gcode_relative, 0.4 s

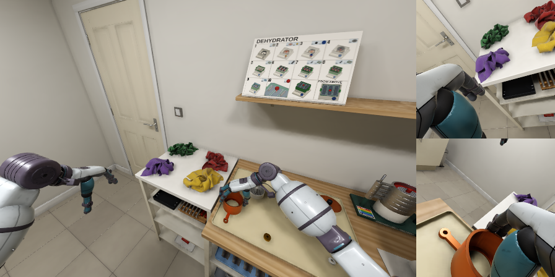R 648 12 49, 0 14 -99, -6 99 14, 98, tips 21 3 154, 34 123 155, 9 120 154. L 418 551 212, 0 0 -100, -98 -18 0, 119, tips 21 14 152, 30 -130 154, 6 -130 154. Base. Camera 135 22 683, 86 22 -47, 25 -97 0

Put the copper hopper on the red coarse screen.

T1 G91 G1 X3.7 Y-29.8 Z43.7 A0.0 B0.0 C0.0 S83.0
